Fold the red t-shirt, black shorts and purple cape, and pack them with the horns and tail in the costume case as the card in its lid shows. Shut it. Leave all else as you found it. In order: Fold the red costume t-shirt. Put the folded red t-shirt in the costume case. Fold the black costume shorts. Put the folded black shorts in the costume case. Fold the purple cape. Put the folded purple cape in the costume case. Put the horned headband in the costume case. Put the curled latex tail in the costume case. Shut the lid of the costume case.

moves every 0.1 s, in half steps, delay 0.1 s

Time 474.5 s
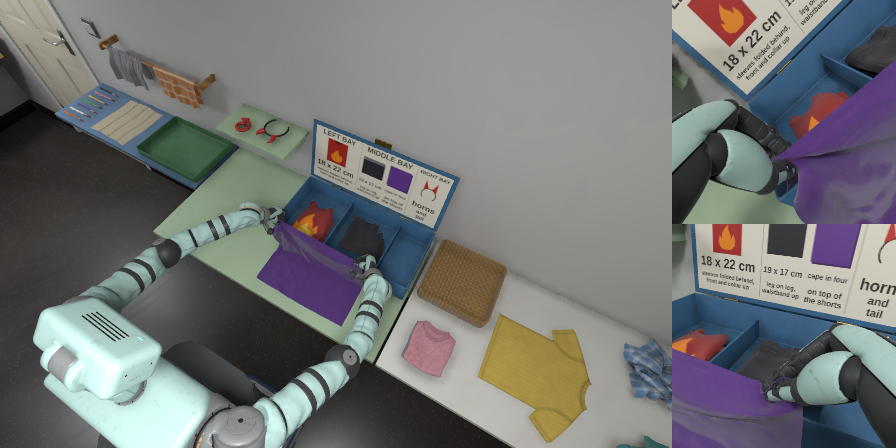C556 R524799406445574539551493586000t512538605i519541605m503538605e507745305 L451798450511599502449507414000t508459602i518458604m502455605e373746387

R486512469501502484500 L486518469506500494500
R481512460503502484500 L481516460510500495500
R477512456505500484500 L479516456510500495500
R477516458507500488500 L479516460511500493500
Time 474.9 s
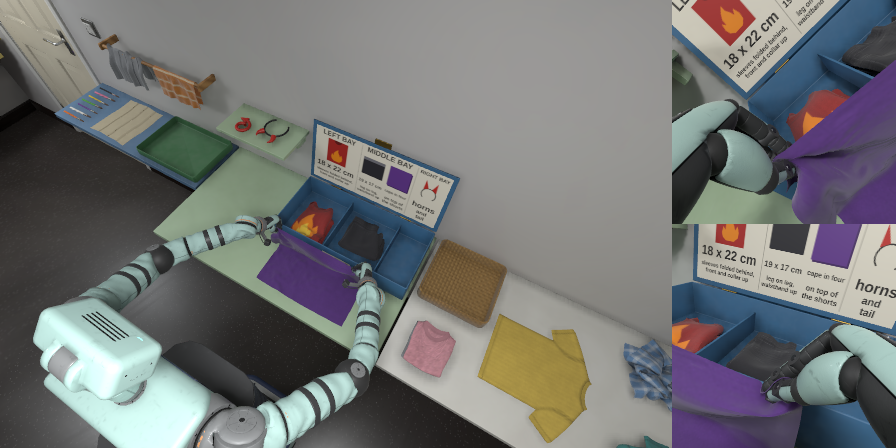C556 R521803400455579541552486584000t512538605i519541605m503537605e513746296 L448803443515599508450514415000t508459602i518458604m502455605e366752385

R477518464509500493500 L480518466511500493500
R476518468511500493500 L480520470508500495500
R478518468511498493500 L480522470508500495500
R478518468510498495500 L480522470511500493500e469526482
